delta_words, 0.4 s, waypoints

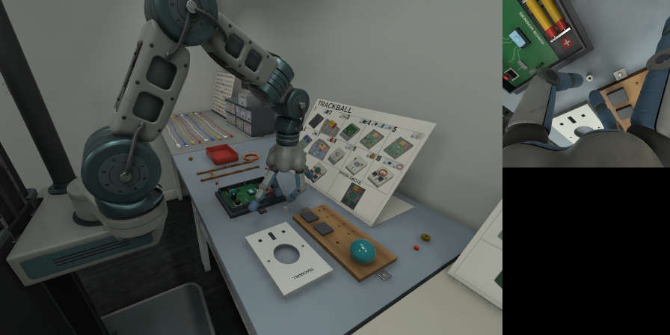R 88 365 554, -1 100 0, 66 0 -75, 21, tips 0 -20 157, 124 0 138, 0 20 157, -124 0 139. Base. Camera 1224, -1 45 90, 100 2 0

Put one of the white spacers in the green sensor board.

R right 6 down 19 near 4 tipaway 0 open 1t500501500i500500500m500500500r500500500 B500500500
